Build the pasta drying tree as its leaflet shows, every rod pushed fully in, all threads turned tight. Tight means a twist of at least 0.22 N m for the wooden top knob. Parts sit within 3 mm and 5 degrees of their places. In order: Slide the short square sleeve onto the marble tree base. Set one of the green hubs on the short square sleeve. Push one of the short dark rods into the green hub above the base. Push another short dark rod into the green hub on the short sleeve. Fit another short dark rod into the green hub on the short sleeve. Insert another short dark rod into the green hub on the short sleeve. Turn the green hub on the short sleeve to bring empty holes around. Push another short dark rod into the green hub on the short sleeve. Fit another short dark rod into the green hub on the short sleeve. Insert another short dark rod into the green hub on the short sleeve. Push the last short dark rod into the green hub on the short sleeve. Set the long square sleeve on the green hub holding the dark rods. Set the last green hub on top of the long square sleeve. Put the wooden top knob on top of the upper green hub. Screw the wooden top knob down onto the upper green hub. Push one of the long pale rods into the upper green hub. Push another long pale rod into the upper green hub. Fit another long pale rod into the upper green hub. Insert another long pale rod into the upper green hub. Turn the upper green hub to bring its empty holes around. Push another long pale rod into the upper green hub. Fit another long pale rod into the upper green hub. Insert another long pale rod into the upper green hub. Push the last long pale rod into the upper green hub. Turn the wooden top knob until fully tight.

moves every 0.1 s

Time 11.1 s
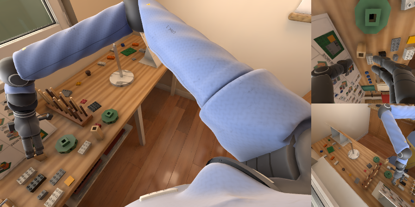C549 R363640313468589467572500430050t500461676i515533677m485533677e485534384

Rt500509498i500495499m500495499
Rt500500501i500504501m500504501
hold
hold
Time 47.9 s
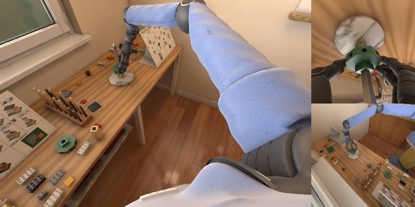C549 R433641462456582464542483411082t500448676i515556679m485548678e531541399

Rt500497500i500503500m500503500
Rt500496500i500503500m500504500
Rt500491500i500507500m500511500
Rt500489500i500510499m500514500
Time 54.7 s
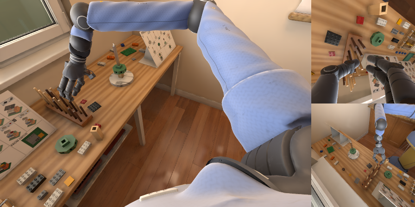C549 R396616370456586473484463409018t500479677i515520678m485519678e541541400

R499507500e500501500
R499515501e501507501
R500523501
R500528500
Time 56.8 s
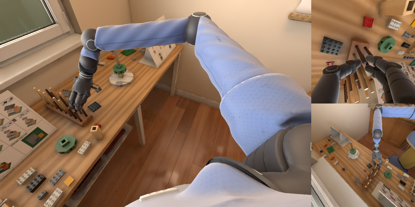C549 R396638371456586473484463409010t500483677i515515678m485516678e540553400

Rt500505500i500495500m500496500
Rt500505500i500494500m500496500
Rt500499500i500500499m500496500
Rm500496500
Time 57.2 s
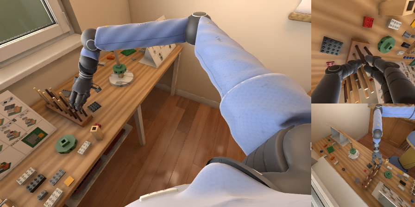C549 R396638371456586473484463409004t500486677i515513679m485511678e540553400

Rm500496500
Rt500506498i500495499m500499499
Rt500512495i500490497m500496497
Rt500517493i500486495m500492496
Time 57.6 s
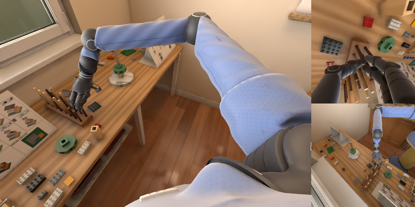C549 R396638371456586473484463409001t500487676i515513679m485508677e540553400

Ri500485494
hold
Ri500484494
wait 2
R500491499
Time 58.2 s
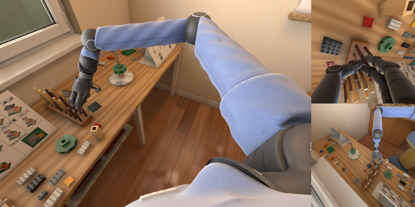C549 R396638371456586473484463409000t500489676i515514679m485503675e540553400

R500482499
R500472499501499500500e501481501
R501464500502499500500
R507459504507496502500
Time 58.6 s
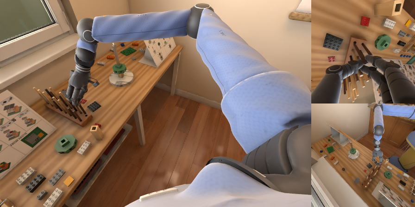C549 R396626371456586474484464408000t500490676i515514679m485503675e541545400

R515462509513493503500
R521479513519490504500
R524498515523488503500
R525508516524487502500e523487499
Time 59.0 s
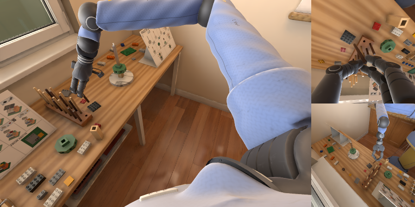C549 R404618377454588491499490401000t500490676i515514679m485503675e549535400

R525509517524487501500e521487498
R525509517525487500500t500512495i500483493
R526510516525487499500
R525509516525488497500
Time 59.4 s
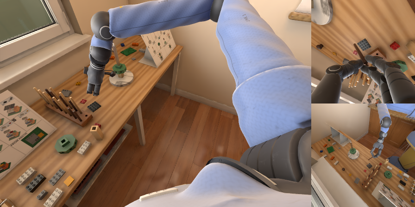C549 R416622385452587515519527406000t500490676i515514679m485503675e559530399

R525510517525489495500
R525511516525489494500
R525511516524488493500e510498499
R525510517524489492500e508497499
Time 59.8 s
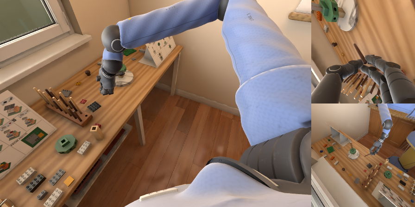C549 R427628394454581538538556426000t500490676i515514679m485503675e563529398

R525510517524490491500
R525511516524491489500
R525511517524492488500
R524511516524492487500
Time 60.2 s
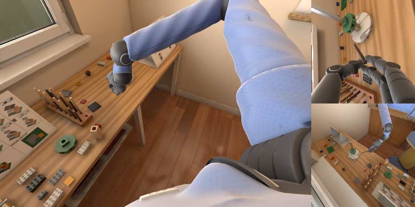C549 R438632403459570559557570457000t500490676i515514679m485503675e564529398

R524511517523493486500
R522511517521494486500e487504502
R519513518519495487500e487504502
R510516520514497490500
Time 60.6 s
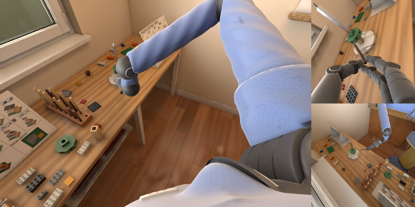C549 R448637411465556575574566486000t500490676i515514679m485503675e559531399

R503518521509499493500
R499515517505500497500
R496510512502500499500t500511495i500482492
R497506506
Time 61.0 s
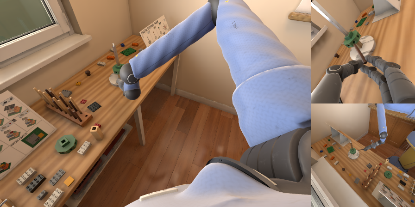C549 R449645419467552579578562492000t500490676i515514679m485503675e558534399

R497502502
hold
R499499498
hold
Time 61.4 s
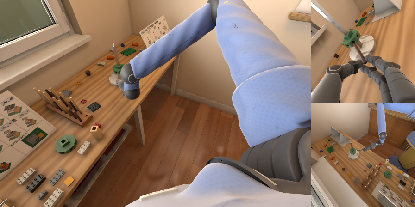C549 R448646421467552579578562492000t500490676i515514679m485503675e558534399

hold
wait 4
R500497501501500500500
R500496504502500501500
R500497504
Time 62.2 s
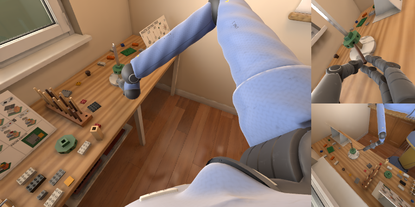C549 R448645422467550580578562493000t500490676i515514679m485503675e559534399

R500497502
R499497500500499500500
hold
hold
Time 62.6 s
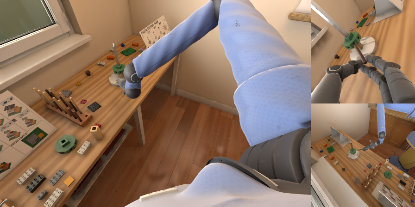C549 R448645423466550580578563494000t500490676i515514679m485503675e560532399

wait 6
R499498498
hold
hold
hold
R498498500
R497497501
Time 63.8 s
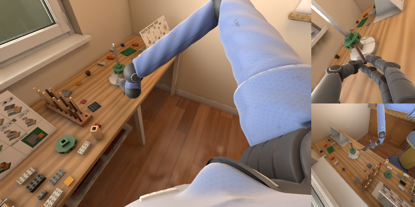C549 R448645423466550579578563494000t500490676i515514679m485503675e560532399

R498497501
R498498501
R498499501t500510496i500481492
R498498501
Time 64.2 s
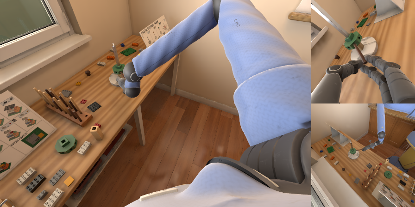C549 R447645424466550579578563494000t500489676i515514679m485503675e560531399

R499498501
R499498501
R498498501
R498498501
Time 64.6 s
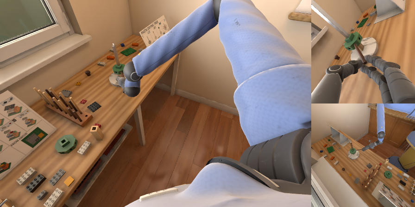C549 R447644425466550579578563494000t500489676i515513679m485503675e560531399

R498498501
R497498502e505506501
R497499502e510511500
R498499503e509510501
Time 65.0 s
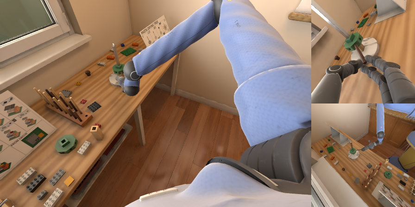C549 R446645427466550579578562493000t500489676i515513679m485503675e562533399

R497498503e504504501
R497498502
R497498503
R497499503
